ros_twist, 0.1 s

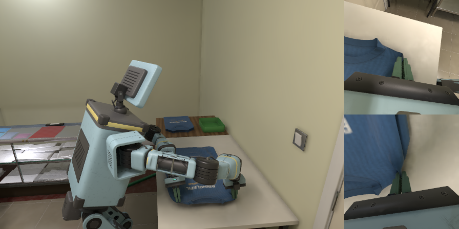R 569 -404 30, 10 -4 -99, 91 -41 11, 4. L 286 -269 30, -16 -61 -78, -93 35 -8, 3. Base. Camera -211 -1084 875, 47 81 -34, 86 -50 -1

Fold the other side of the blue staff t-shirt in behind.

right_twist: {linear: {x: -0.004, y: 0.001, z: -0.001}, angular: {x: 0.06, y: 0.07, z: 0.00}}
right_gripper: {position: 0.018}
left_twist: {linear: {x: 0.004, y: -0.001, z: 0.001}, angular: {x: 0.06, y: 0.04, z: -0.01}}
left_gripper: {position: 0.018}
cmd_vel: {linear: {x: 0.000, y: 0.000}, angular: {z: 0.00}}
